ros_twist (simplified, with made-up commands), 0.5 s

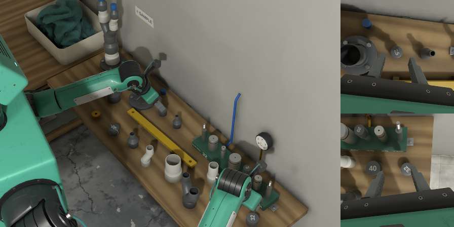R 653 -156 863, 41 18 -89, 39 -92 -1, 57. L 617 360 828, 45 4 -89, 11 -99 1, 49. Base. Camera 49 -854 2190, 31 61 -73, 89 -46 -1

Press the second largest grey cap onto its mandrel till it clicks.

right_twist: {linear: {x: -0.005, y: -0.039, z: -0.061}, angular: {x: 0.01, y: 0.00, z: -0.39}}
right_gripper: {position: 0.057}
left_twist: {linear: {x: 0.000, y: 0.000, z: 0.000}, angular: {x: 0.00, y: 0.00, z: 0.00}}
left_gripper: {position: 0.049}
cmd_vel: {linear: {x: 0.000, y: 0.000}, angular: {z: 0.000}}
